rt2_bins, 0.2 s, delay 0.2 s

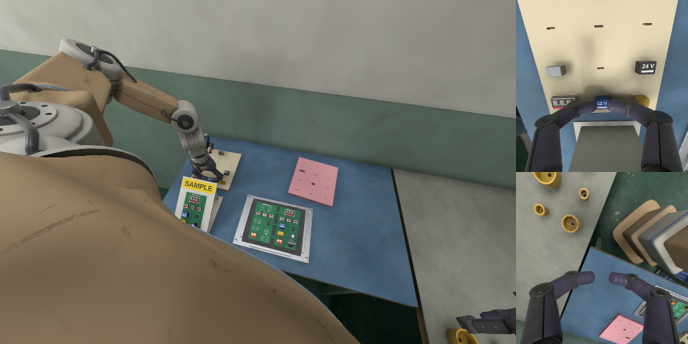R 318 -292 201, 0 0 -100, -74 67 0, 18, tips 0 -18 130, 0 17 131. L 254 456 21, 0 0 -100, 46 -89 0, 13, tips 0 15 129, 0 -15 130. Base. Head 40 55. Camera 71 47 656, 44 37 -82, 64 -77 0

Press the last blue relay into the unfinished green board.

0 128 128 128 128 128 128 219 128 128 128 128 128 128 130 126 143 128 128 128 255 128 128 128 128 128 128 128 128 128 128 128
